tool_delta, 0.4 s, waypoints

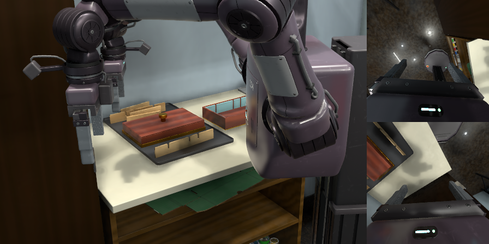R -198 429 1203, 0 100 0, 2 0 -100, 110. L -179 352 760, 0 100 0, -2 0 100, 110. Base. Camera 682, -1 39 92, 100 4 0

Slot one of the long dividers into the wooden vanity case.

R545454537500500483460 L500500500500500500500 B500500500
